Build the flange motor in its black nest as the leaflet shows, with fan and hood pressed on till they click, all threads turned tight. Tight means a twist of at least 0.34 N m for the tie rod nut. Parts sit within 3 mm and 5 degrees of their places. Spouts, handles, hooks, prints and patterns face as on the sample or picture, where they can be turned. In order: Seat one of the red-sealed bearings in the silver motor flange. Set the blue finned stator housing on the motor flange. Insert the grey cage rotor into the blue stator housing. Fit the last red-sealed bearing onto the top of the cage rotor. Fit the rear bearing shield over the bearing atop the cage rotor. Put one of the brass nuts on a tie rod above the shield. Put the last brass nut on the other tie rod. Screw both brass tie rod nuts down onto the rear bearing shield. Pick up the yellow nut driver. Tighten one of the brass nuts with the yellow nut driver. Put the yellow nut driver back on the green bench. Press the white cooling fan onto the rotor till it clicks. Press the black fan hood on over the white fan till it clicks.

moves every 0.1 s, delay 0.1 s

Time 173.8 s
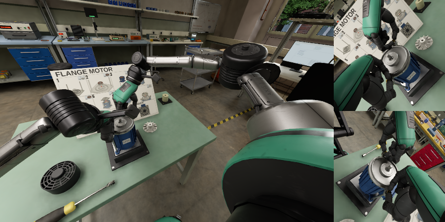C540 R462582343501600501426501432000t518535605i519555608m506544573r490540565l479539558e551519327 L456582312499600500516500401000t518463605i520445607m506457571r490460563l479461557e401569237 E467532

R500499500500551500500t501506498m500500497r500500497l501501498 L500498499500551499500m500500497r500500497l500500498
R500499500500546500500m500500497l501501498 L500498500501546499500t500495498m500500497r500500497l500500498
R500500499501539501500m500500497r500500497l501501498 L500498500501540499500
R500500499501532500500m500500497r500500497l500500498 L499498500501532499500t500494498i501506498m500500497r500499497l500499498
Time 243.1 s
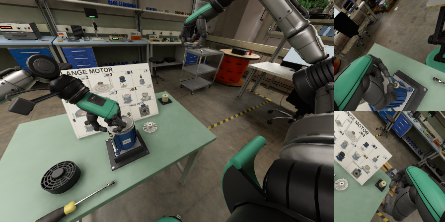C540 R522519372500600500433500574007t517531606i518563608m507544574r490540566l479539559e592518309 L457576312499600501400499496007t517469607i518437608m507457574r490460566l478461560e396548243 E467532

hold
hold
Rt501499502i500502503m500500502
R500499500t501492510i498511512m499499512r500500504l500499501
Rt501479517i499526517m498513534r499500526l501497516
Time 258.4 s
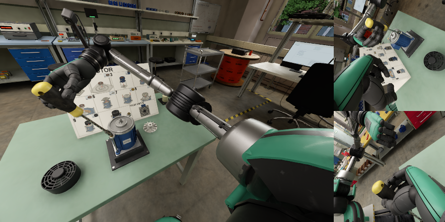C540 R437539306532521407410537477025t514525624i521565626m504565625r487563621l473561609e516548322 L387547293483593534411500455007t517469607i518437608m507457574r490460566l478461560e379538196 E467532

R506500503497499500500
R507500504497497502500
R508499504498496504500
R510498504499496506500
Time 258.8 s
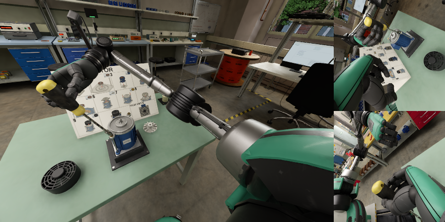C540 R440538307534518408409532473025t514526624i522565626m504565625r488563621l473561609e516550322 L387547293483593534411500455007t517469607i518437608m507457574r490460566l478461560e379538196 E467532

R513498506499499508500
R515498507498503508500
R516498508497506508500
R516499508496507508500
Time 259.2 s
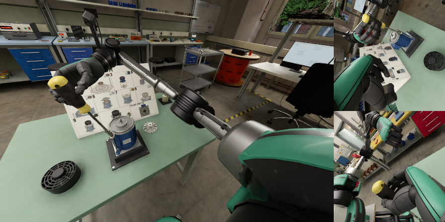C540 R445536309529520406405520475025t514526624i522565626m504565625r488563621l473561609e522554323 L387547293483593534411500455007t517469607i518437608m507457574r490460566l478461560e379538196 E467532

R516500508496505508500
R515500508496502507500
R514501507495497507500
R513502507495492508500
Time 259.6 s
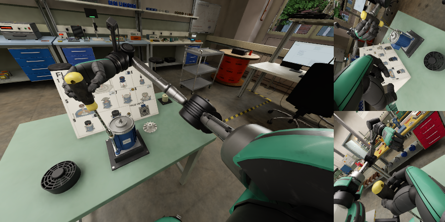C540 R450535312524517404403506477025t514525624i522565626m504565625r488563621l473561609e528559323 L387547293483593534411500455007t517469607i518437608m507457574r490460566l478461560e379538196 E467532

R511503506496495507500t507539483
R508503504497500506500e509507500
R506503502498502503500
hold
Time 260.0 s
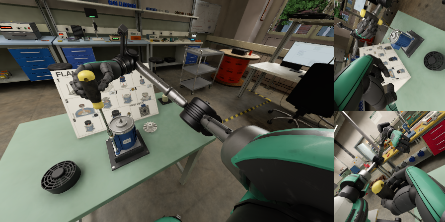C540 R454535314525515404404495474025t515525624i522565626m503565625r488562621l473561609e530561323 L387547293483593534411500455007t517469607i518437608m507457574r490460566l478461560e379538196 E467532

hold
hold
R502503501500507500500
R503504501499514502500
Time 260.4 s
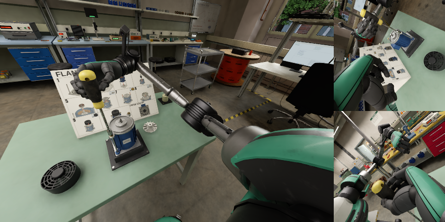C540 R454535314521514403403494478025t516526624i522565626m503565625r488562621l473561609e532562323 L387547293483593534411500455007t517469607i518437608m507457574r490460566l478461560e379538196 E467532

R505504501499517502500t506540483i499478492
R505503500500518500500
R503503500500516499500t504540482i498477491r500496499
R502503500500514499500
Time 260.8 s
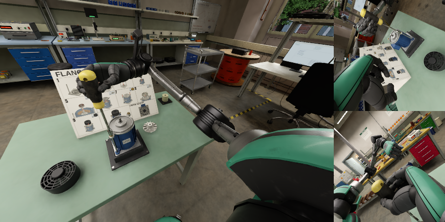C540 R455535314500514401400492499025t517526624i523566626m503565625r488562621l473561609e542567322 L387546293483593534411500455007t517469607i518437608m507457574r490460566l478461560e378538196 E467532

R501503500500513499500
R502503499500512499500
R503503499500512499500
R503503500500512499500e526501495
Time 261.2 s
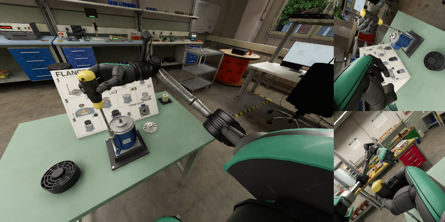C540 R455535314482514403402492517025t517526624i522566626m503565625r488561621l473561609e552570320 L387546293483593534411500455007t517469607i518437608m507457574r490460566l478461560e379538196 E467532

R502503500500512499500
R502503499500512499500
R502503499500512499500
R502504499500512499500
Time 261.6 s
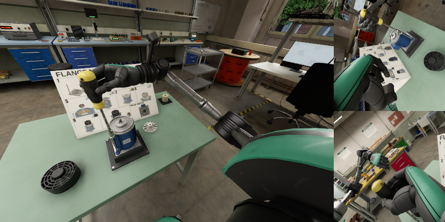C540 R455535314463514408407492536025t517526624i522566626m503565625r488561621l473561609e564570318 L387547293483593534411500455007t517469607i518437608m507457574r490460566l478461560e379538196 E467532

R502504499500512499500t502540482i498476491m501487494
R502504499499512499500
R501504499499512499500
R501504499500513498500
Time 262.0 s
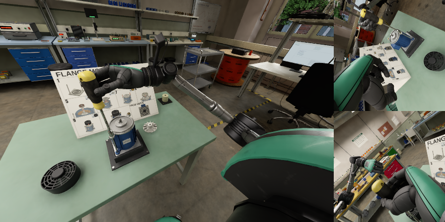C540 R455535314448513416415491551024t517526624i520566626m503565625r488561621l473561609e572569315 L387547293483593534411500455007t517469607i518437608m507457574r490460566l478461560e378538196 E467532

R501504499500513498500t502541482
R502504498499512499500i500475490
R502505498499512499500
R501505498500512498500
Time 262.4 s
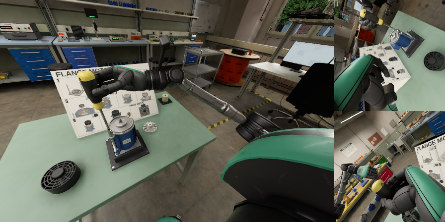C540 R455535314434513426425492566024t517526624i523566626m504565625r488561621l473561609e582564313 L387547293483593534411500455007t517469607i518437608m507457574r490460566l478461560e378538196 E467532

R501504499500512498500e520474497
R501504499500512499500t501540482i497476491
R501505499500512499500
R501505498500512499500
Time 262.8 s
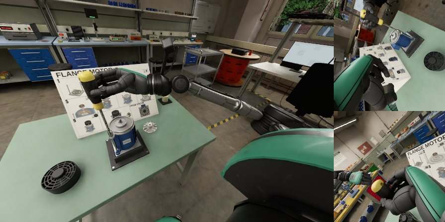C540 R455536314422514439438492578024t517526624i523566626m504565625r488561621l473561609e589554312 L387547294483593534411500455007t517469607i518437608m507457574r490460566l478461560e378538196 E467532

R501505498499512499500
R501505498499512499500
R501505499499512499500
R500505499499512499500
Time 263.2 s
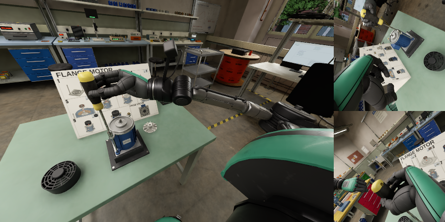C540 R456536313413514453451492587025t517526624i523566626m504565625r488562621l473561609e591554310 L387547293483593534411500455007t517469607i518437608m507457574r490460566l478461560e378539196 E467532

R499504501499512499500t500540482
R499504502499508499500
hold
hold
